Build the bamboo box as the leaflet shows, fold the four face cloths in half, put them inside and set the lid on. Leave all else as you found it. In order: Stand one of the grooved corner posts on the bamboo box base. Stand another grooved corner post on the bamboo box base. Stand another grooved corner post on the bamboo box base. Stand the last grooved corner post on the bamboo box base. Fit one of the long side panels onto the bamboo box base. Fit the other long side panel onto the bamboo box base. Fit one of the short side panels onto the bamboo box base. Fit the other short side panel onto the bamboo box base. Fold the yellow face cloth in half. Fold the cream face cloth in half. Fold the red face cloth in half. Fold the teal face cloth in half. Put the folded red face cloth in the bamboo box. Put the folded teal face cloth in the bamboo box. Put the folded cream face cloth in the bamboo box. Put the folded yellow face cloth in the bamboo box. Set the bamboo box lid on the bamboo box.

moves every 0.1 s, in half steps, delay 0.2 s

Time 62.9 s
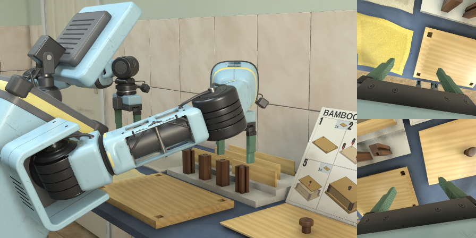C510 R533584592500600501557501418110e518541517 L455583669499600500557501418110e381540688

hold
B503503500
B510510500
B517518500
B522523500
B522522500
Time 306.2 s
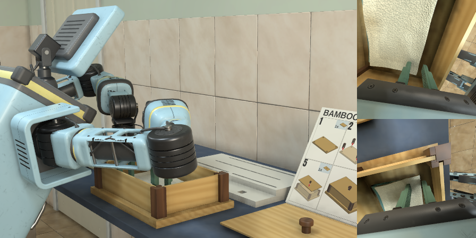C510 R484607595500600499418500442028e493561520 L455609637500600500418500443029e421540706

R494440536 L495440535
R486466564497500501500 L487466563499500502500e462486550
R484488582496500502500 L483486581
R482498585498500503503 L482496585499500502503
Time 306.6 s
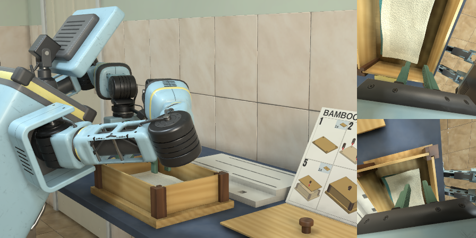C510 R483593599499600499418499442032e495555525 L454594640499600499418499443032e417535709

R480502586 L481502584498500503500
R480502586 L481502584e445510562
R481502587 L481500584499500502500
R481502587499500502500e507486591 L481500584
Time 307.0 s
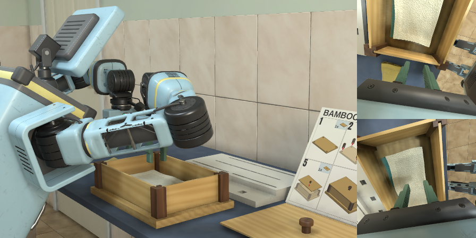C510 R479591617497600497418496442035e503550546 L450593658498600498418497443035e407536723

R481504584e500486592 L482502585499500502500
R481502584e495488588 L482500585
R481500584501500503500e491494586 L481500584501500503500
R481502584e485492585 L481500584501500503500
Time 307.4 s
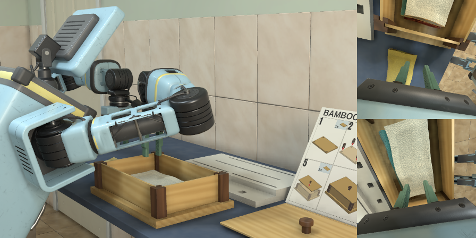C510 R475591636496600496418494442035e504547567 L446593677497600496418495443035e394539735

R481502584e482496583 L481502584499500502500
R481502584499500502500e477498582 L481502584499500502500
R480500586 L482500585499500502500
R481502584500500500503 L482500585
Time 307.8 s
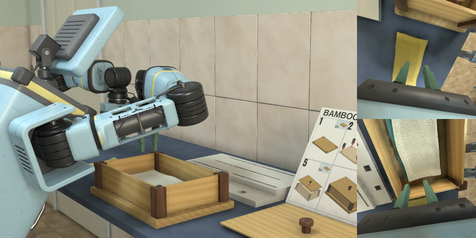C510 R471592655495600495419493442035e501546586 L442593696495600496418494443035e381542743

R482502585500500500500 L482500585
R481504584 L482502583499500502500e454510514
R481514580499500502500 L482514578
R485528573 L485528573
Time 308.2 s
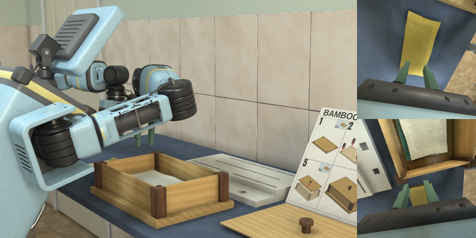C510 R466592674494600494418492443038e494546604 L438593715494600495418493443035e370546748

R491552556 L491552556
R496570537 L497568538
R498568527 L499568528
R500554519 L500552519e496514502
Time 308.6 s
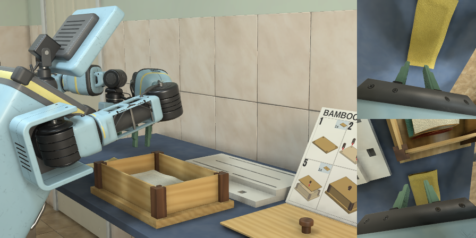C510 R463598689493600493419490443038e486550619 L435600730493600494418491443035e363551750

R497536512 L500536512500500500500
R499522506 L500520507
R501510503
L499502502
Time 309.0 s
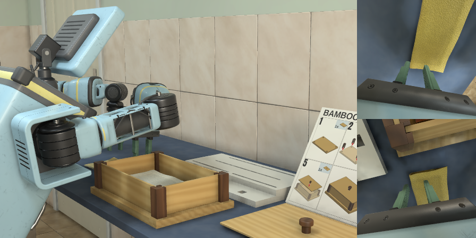C510 R463610694493600493419490443038e484557623 L435612735493600494418491443035e362555751

hold
hold
R500528500500500500496 L501530498
R502552501 L503556499
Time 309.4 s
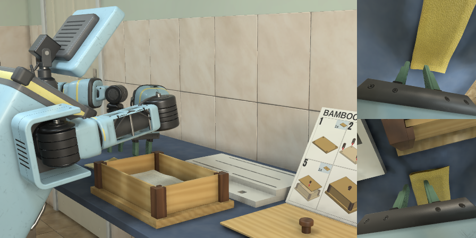C510 R463612694493600494419491443038e484557623 L434613736493600494418491443035e362556751

R502548501 L503550499
R500528500 L503528499
R498514499 L500514500
R500510500 L500510500
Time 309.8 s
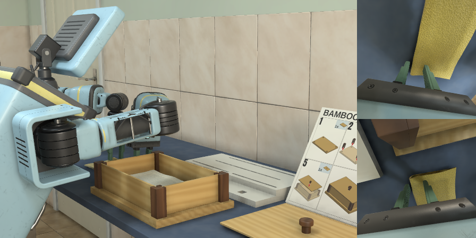C510 R463620695493600494419491443034e484562623 L435621736493600494418491443035e362560751

hold
hold
hold
hold
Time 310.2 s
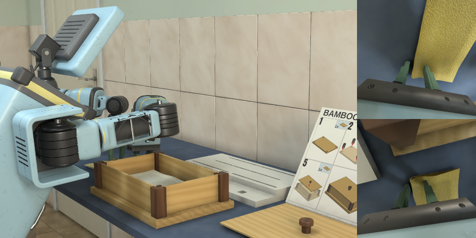C510 R463622695493600494419491443034e484563623 L435623735493600495418491443035e363561751

R500502500500502500496 L500502500500500500495
R498502499 L498502499
R498502499500500500494 L497502498500500500491
R498502499
R498502499500500500495 L498504499500500500496
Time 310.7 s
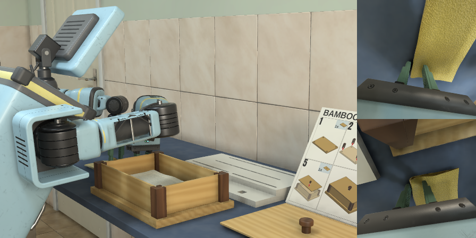C510 R462622694493600494418490443026e484563623 L435623735493600494418491443026e363561751

R498502499 L497504498
R498502499501500498497 L497502498500500500496
R497502498 L495502497
R497502498500500500495 L497504498500500500496
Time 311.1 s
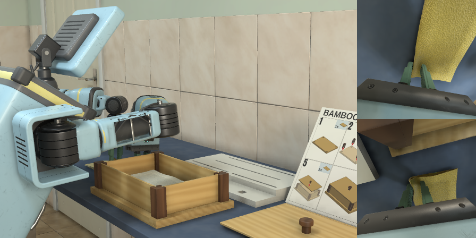C510 R462622694493600493418490443019e484563623 L434623735493600494418491443019e362561751

L497504498
R498502496500500500493 L497502498500500500493
R493502493500500500493 L492502495500500500493
R489504491499500502495 L488504493
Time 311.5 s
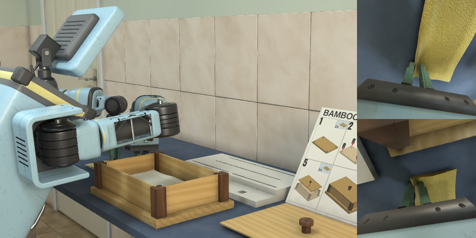C510 R462622694493600494418491443010e484563623 L434623734493600495418491443010e362561752

R490504494499500502495 L490504494
hold
hold
hold
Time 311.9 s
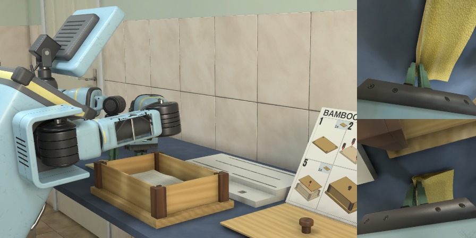C510 R461621693493600495418491444006e485562622 L432623733493600495418492443008e360561752

hold
R493504496 L496498500
R492496495 L494490499
R492484495 L492476495
R492466495500500500500e499474497 L490462494500500500500e492478502
R490446494 L491444492
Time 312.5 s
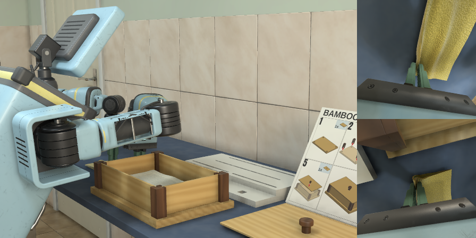C510 R460620692493600494418491443005e485561622 L432622733493600495418491443007e360560752

R487434490501500498500 L489432491501500498500
R489430488 L487430490
R490428489 L489430488
R491428488 L490430486500500500500
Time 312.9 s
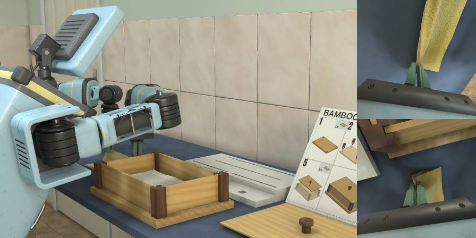C510 R458609691494600495418492443005e485555621 L430611732494600495418492443006e357556751

R492428483501500498500 L492430483e497464493
R493432477 L493432477
R496434472 L495434471501500498500
R498436468 L497436467
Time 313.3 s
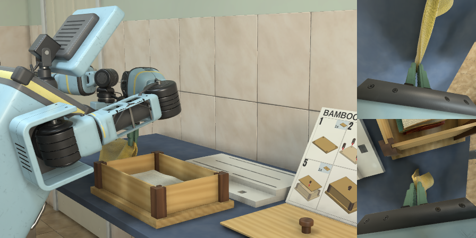C510 R456593688494600495418493443005e485546618 L427595729495600495418493443006e356549751

R501438465501500498500 L499438464
R503440462 L501440461502500501500
R502440459 L502442459
R505446454 L504446455501500498500e519462484
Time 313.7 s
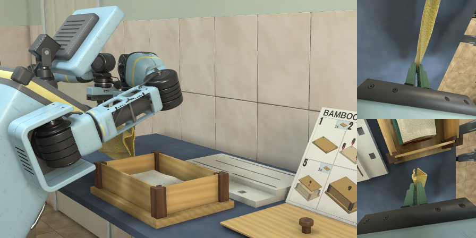C510 R455579681495600496418494443005e486539613 L427581722496600496418494443006e358543749

R508454449e513470456 L508454449
R515466441501498498500e519478451 L514468440
R521480435e526490443 L521480435
R525492433 L525492433501500498500
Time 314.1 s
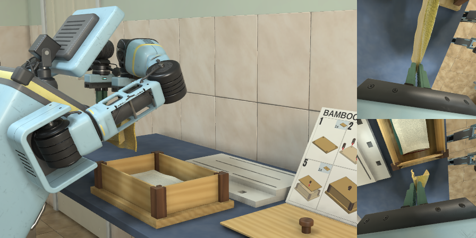C510 R456567671495600496418494443005e489533605 L428569712496600497418495443006e363535745

R528498432 L526498431
R528500432498500499500 L526500431
R526500431501500498500 L527500434
R526500431501500498500 L527500434501500498500e546476467
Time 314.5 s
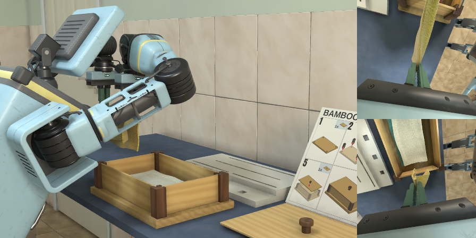C510 R461565656496600497418495443005e495532591 L433566697497600498418496443006e372530741

R528500432 L526502431e545476465
R528500432 L526500431e547480463
R525500433 L527500434e548482461
R526500431501500498500 L527500434501500498500
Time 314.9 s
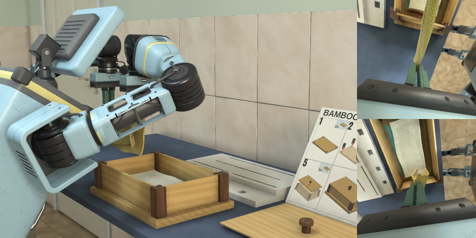C510 R467565641497600498418497443005e500535577 L438566682498600499418497443006e383525734

R528500432 L526500431e553496460
R526500431 L526500431e558508460
R526500431498500499500e498514428 L527502434
R528498432e493512428 L527500434501500498500
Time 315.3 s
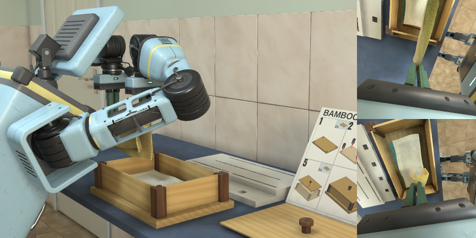C510 R473565626498600499418498443005e502538561 L444566667499600499418498443006e394522725

R527498434501500498500 L525500433
R526500431 L526500431
R525500433 L527500434499500497500
R522500445498500499500 L522500445
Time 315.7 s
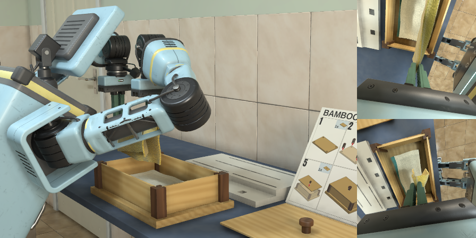C510 R478565612499600499418498443005e500542545 L450566652499600500418499443006e405521714

R517500457499500497500e484508454 L516500458
R511500471 L511500471
R506498483 L506500483
R504500493
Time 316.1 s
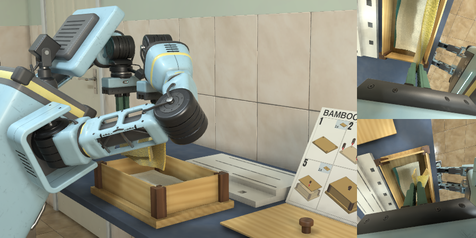C510 R483565599500600499418499443005e497546533 L455566640500600499418500443006e412521704

hold
hold
L500500500
hold
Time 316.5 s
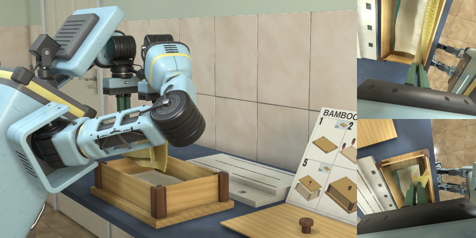C510 R484565597500600499418500443005e496546531 L456566637500600499418500443006e413521702

hold
hold
hold
hold
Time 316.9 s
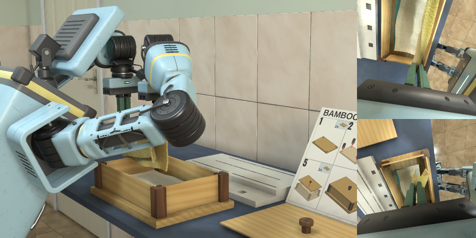C510 R484565597500600499418500443005e496546531 L456566637500600499418500443006e413521702

hold
hold
hold
hold
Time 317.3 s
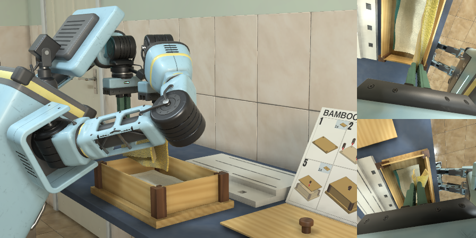C510 R484565597500600499418500443005e496546531 L456566637500600499418500443006e413521702

hold
hold
hold
hold
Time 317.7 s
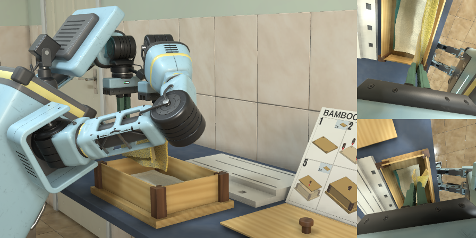C510 R484565597500600499418500443005e496546531 L456566637500600499418500443006e413521702

hold
hold
hold
hold
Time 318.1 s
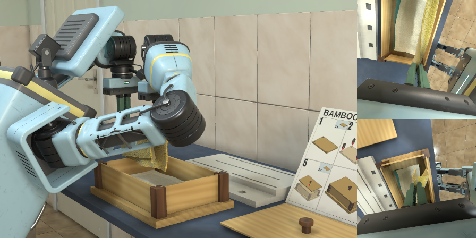C510 R484565597500600499418500443005e496546531 L456566637500600499418500443006e413521702

hold
hold
hold
hold
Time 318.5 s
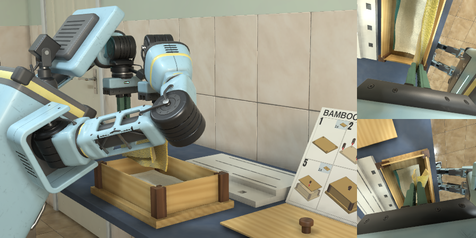C510 R484565597500600499418500443005e496546531 L456566637500600499418500443006e413521702

R500504500 L500506500
R498510499 L500512500e508512503
R498520499 L497520501e513522506
R498530499 L497528501e514526508
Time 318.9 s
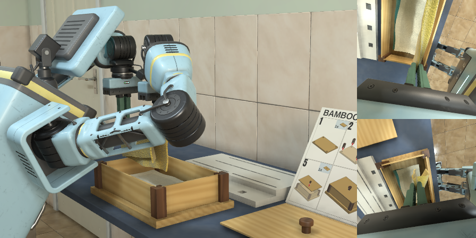C510 R484565597500600499418500443005e496546531 L456567637500600499418500443006e413521702

R498542496 L498540499e512524507
R497550498 L497550498
R495552497 L495554497
R495550497 L496552500
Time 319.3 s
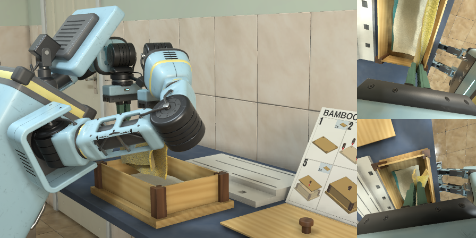C510 R484571597500600499418499443005e496549528 L455573637500600499418500443006e415526703

R507546504 L506546506502500501500
R520542513e502512501 L521542515
R530538521e504506505 L531538522
R533536523e507510511 L532536524
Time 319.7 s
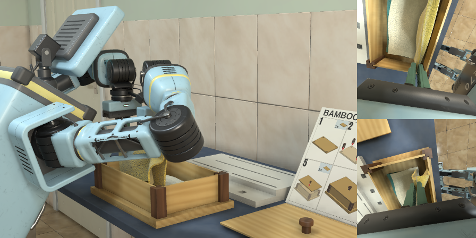C510 R483583597500600499418500443005e496554526 L455584637500600500418500443006e417531705

R533536523 L532534524
R533536523 L533536523e503516507
R533536523 L535534524e504516505
R533536523 L534534526
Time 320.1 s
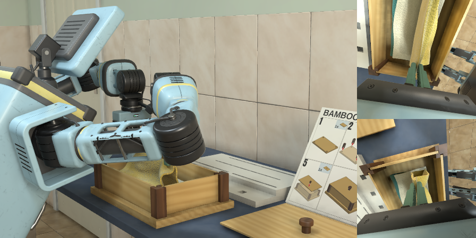C510 R490591601500600499418499443005e497556528 L462593642500600500418500443006e419537707

R533536523 L532536524
R532534524 L533536523
R532536524 L533536523
R531536522 L532534524
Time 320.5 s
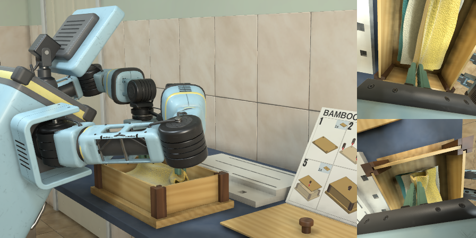C510 R497599606500600499418499443005e499559532 L469600647500600500418500443006e421542708

R526530519 L528528520
R521522515 L521522515
R515514509 L514514511
R508510505 L508510505
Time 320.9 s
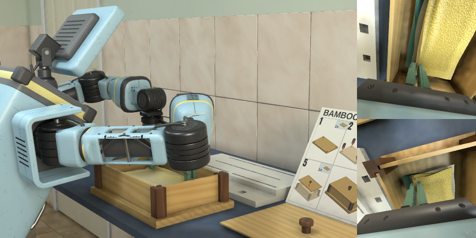C510 R504606611500600499418499443005e501562536 L476608652500600500418499443007e422547708

L503506502
R502502501 L502502501
hold
hold
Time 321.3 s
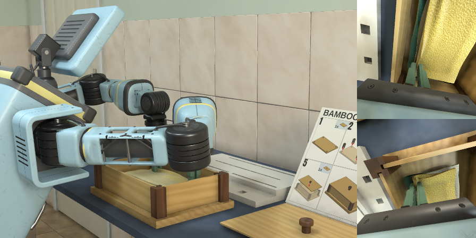C510 R506608613500600499418499443005e502563537 L478610654500600500418500443007e423549707

R502502501500500500520 L502500501501498498519
hold
L500502500500500500500
hold
L498500499
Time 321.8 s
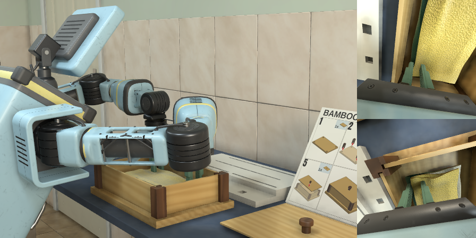C510 R506608613500600499418499443025e502563537 L478610654500600500418501442025e423549708

Le498492499
hold
hold
hold
